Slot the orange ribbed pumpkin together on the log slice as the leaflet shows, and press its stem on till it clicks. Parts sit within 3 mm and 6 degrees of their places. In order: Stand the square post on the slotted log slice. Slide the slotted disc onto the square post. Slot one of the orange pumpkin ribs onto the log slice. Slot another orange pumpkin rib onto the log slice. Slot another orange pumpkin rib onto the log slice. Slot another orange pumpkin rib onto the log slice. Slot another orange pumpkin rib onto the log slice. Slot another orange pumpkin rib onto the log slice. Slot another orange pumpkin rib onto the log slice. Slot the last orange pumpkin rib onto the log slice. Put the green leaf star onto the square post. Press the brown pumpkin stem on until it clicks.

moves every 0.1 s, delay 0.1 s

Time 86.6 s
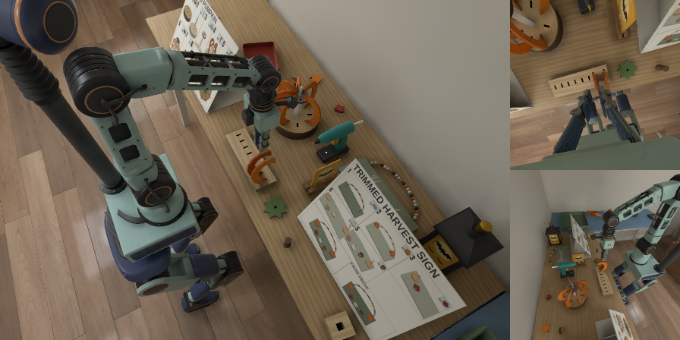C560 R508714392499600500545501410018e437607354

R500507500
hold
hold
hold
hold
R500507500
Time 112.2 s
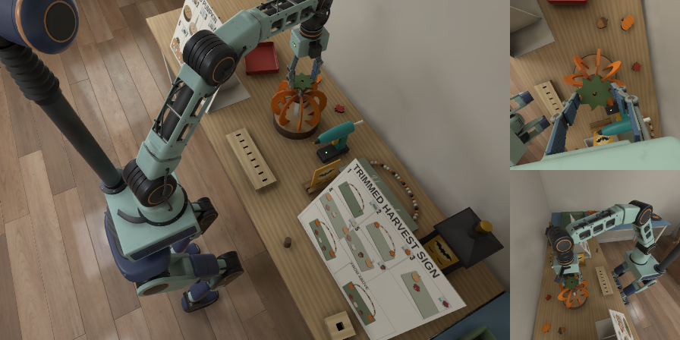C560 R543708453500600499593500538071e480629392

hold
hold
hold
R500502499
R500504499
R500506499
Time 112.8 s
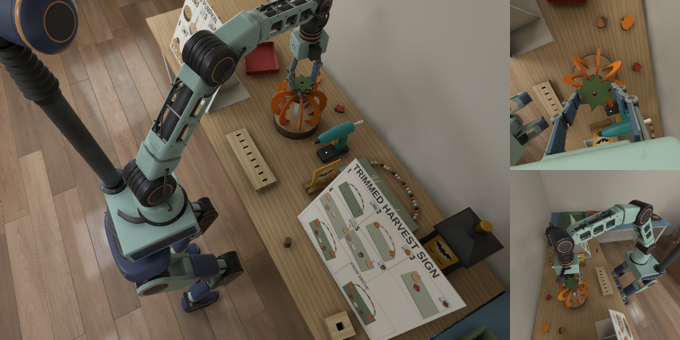C560 R543709452500600500593500538071e480629392

R500508500
R500510500
R500511500
R500510500
R500508500
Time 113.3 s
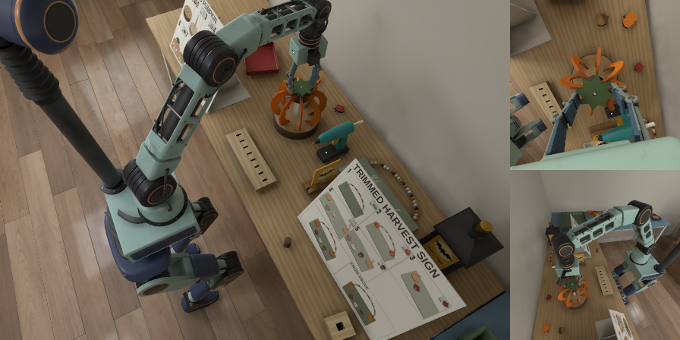C560 R543714452500600499593500538071e481629392

R500504500
R500501500
hold
hold
R500500500500500500523
hold
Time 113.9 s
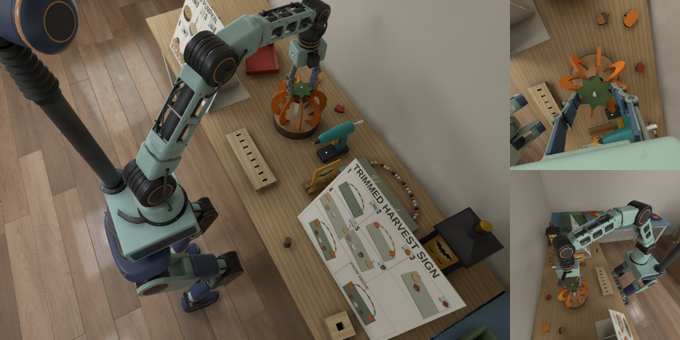C560 R543716452500600500593500538073e481629392

hold
hold
hold
hold
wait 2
R500490500
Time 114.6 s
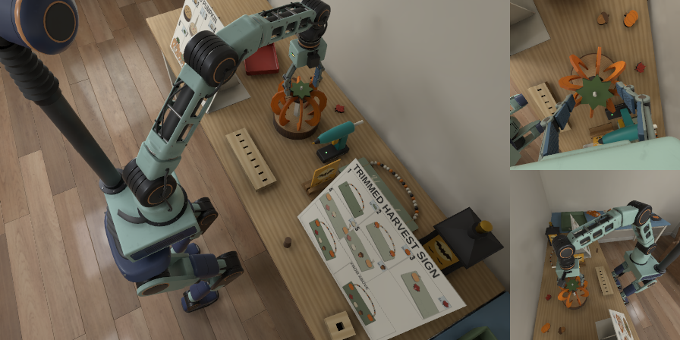C560 R543716452500600499593500538094e481629392

R500479499
R499467492500502500500
R497463482500505500494
R496474466500510500500
R495493453500515500492
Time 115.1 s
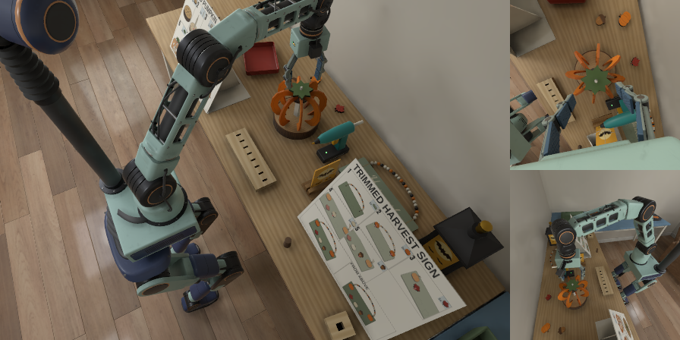C560 R542701444500600500595500530088e476623386

R495506448500516501500
R494511448500516501495
R494513449499516500500
R494513447499516500496
R494513448500515500500
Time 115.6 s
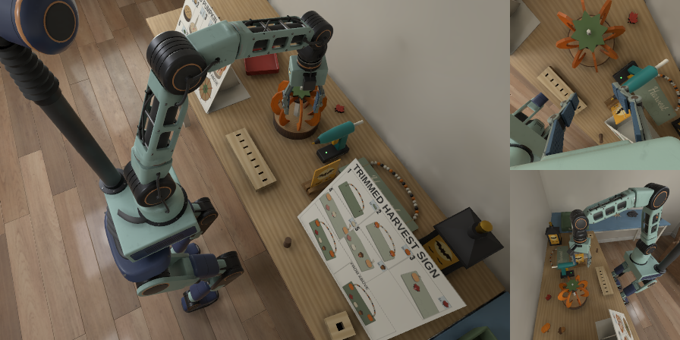C560 R539706415500600500600500499075e465614372

R494513448500515501495
R494512448499516501500
R494512448499516500495
R494513449499516500500
R494513447499516500495
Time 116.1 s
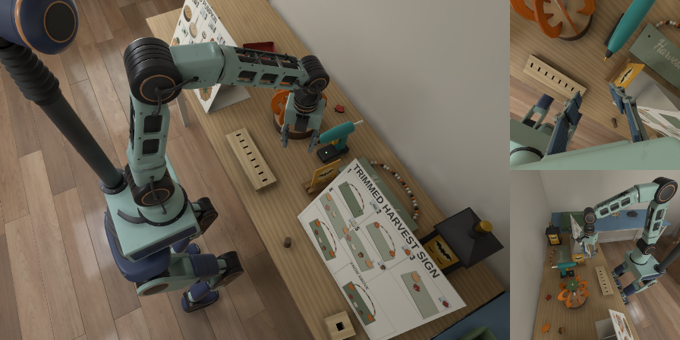C560 R536713386500600500595500469065e457610363

R494513447500516500500
R494513447500516500496
R494513447499516501500
R494513448499515500495
R494513447499516500500
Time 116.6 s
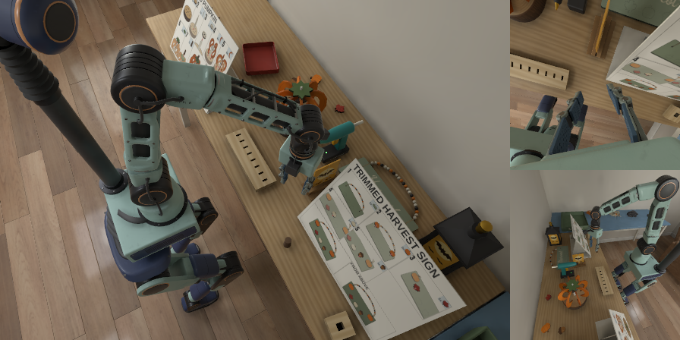C560 R532721354500600500580500439051e454609357

R494513449500516500496
R494518451500515500500
R495523453499514500500
R497531466499510500500
R498535480499506500500
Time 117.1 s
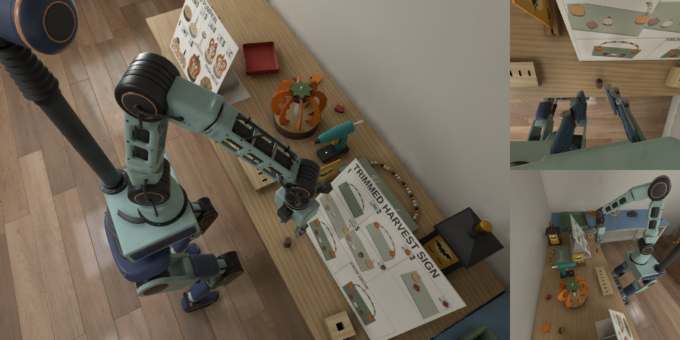C560 R529734331500600501562501422048e461611354

R499529490
R500517498e512505504
R500508500
hold
hold
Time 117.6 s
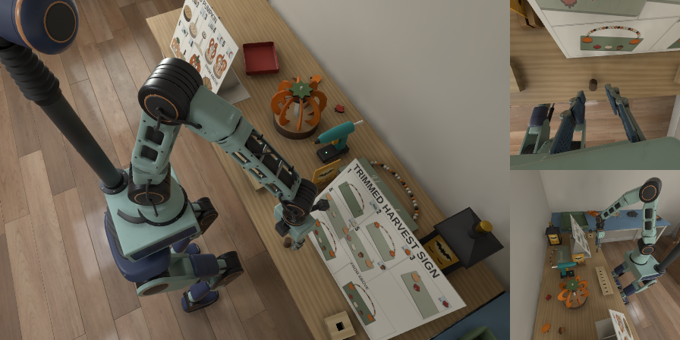C560 R529741329500600500561500421048e467613354

hold
hold
R500508503
R500517505
R500524503500500501500
R500525501
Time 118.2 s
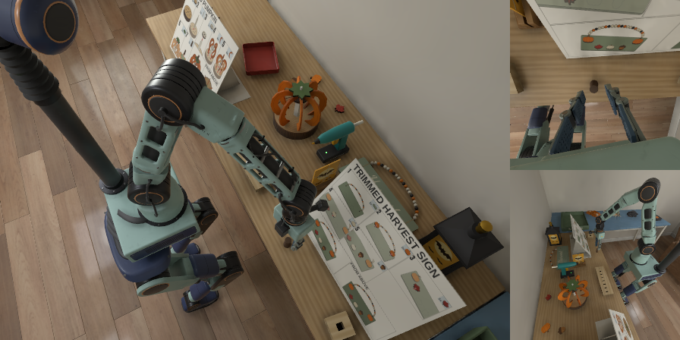C560 R529746331500600500561500421048e472615355

R500520500
R500513500
R500506500
hold
R499500500
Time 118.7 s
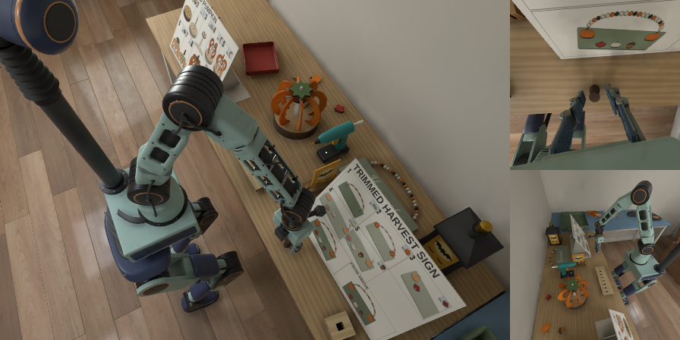C560 R529754331499600500561500421048e477617354

hold
R500500500500500500460
R500500500500500500460
R500500500500500500460
R500500500500500500460
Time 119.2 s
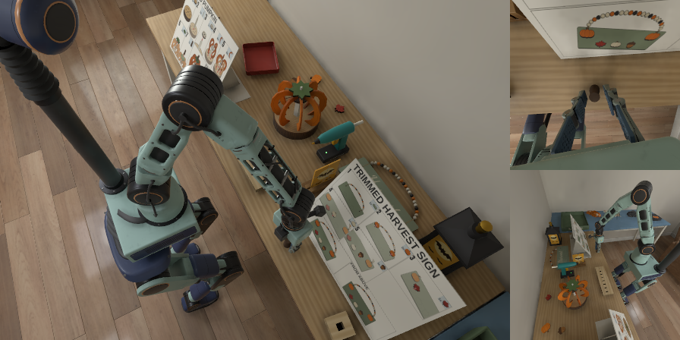C560 R529754331499600500561500421027e476617354

hold
hold
hold
hold
R500490500
R500478501
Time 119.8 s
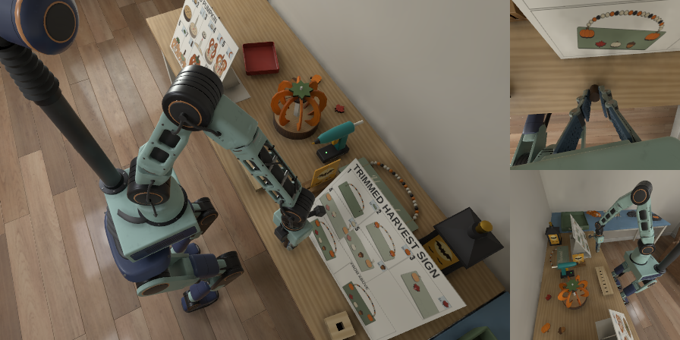C560 R529753331499600500561500421019e475617354

R500465505
R501457511
R503455521
R504459531
R505468540
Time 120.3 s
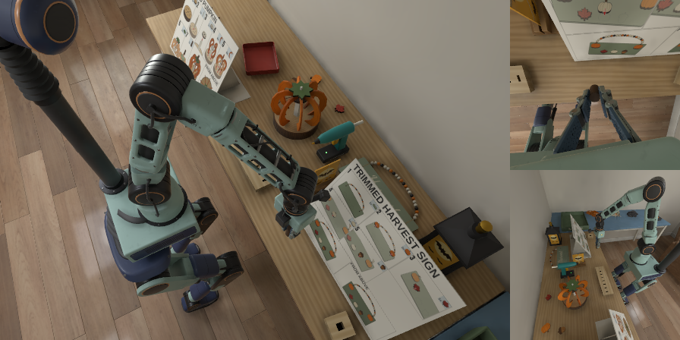C560 R530733338500600500561500421019e459610356

R505476547
R506482551
R506485552
R506486552501499500500
R506486552
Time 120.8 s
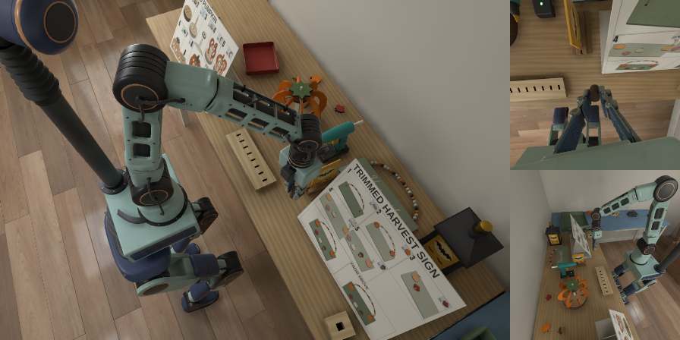C560 R533721364499600499562499421019e455610360

R506486553
R506487552
R507487552
R507486552501499500500
R506486552
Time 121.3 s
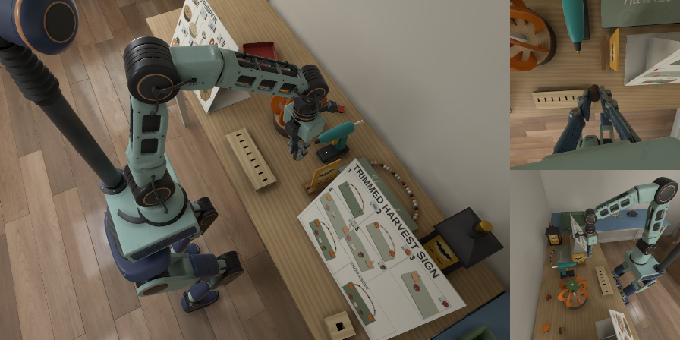C560 R536713393499600499562500422019e460612367

R506486552
R506487552
R506487551
R506486552500499500500
R506486551
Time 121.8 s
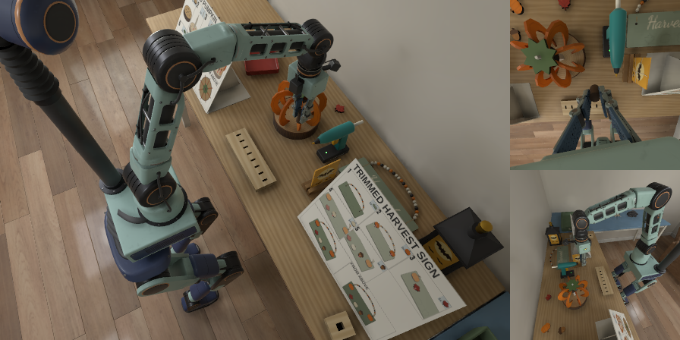C560 R540705422499600499563500422019e468617379

R506487551
R506489550
R505497545
R504506537
R503512521
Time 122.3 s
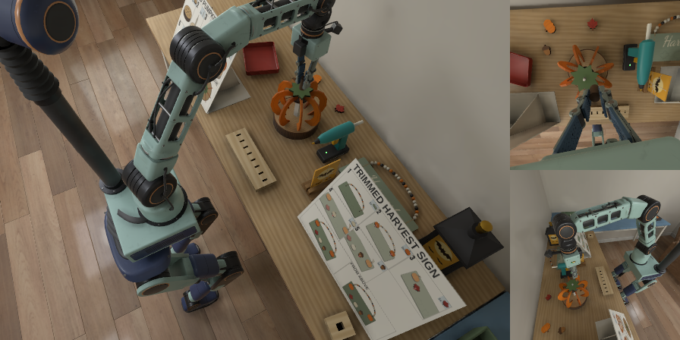C560 R543701448499600498563499423019e477628394

R502512507
R501507500
R500503499
hold
R500500500
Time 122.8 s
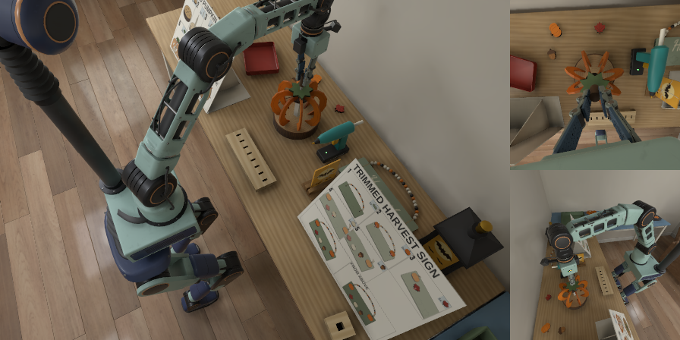C560 R543705452499600499563500423019e478629395

hold
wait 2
R499501500
R499503501
R499505501
R500507500
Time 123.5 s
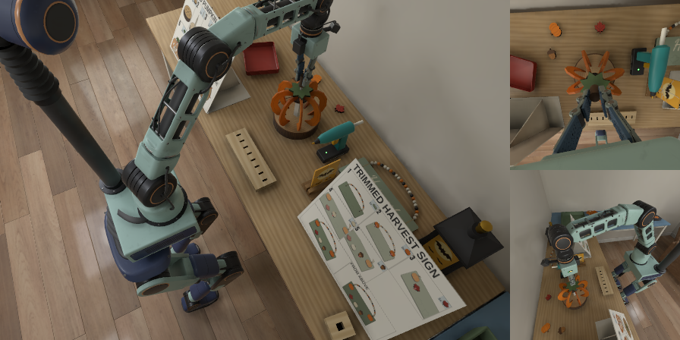C560 R543706452499600499563500423019e477629395

R500507500
R500507500
R500506500
R500505500
hold
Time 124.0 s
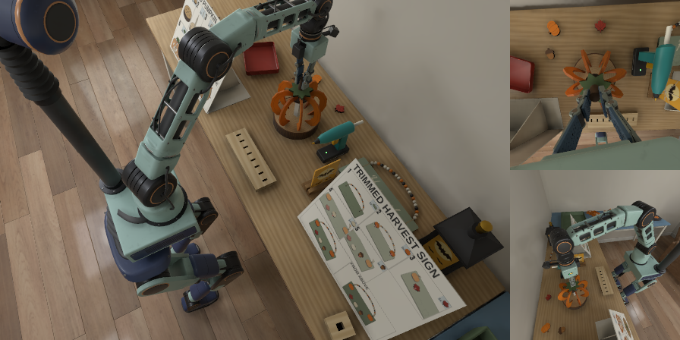C560 R543710452499600499563500423019e478629395

hold
R500503500
R500506500
R500508500
R500510500
R500511500
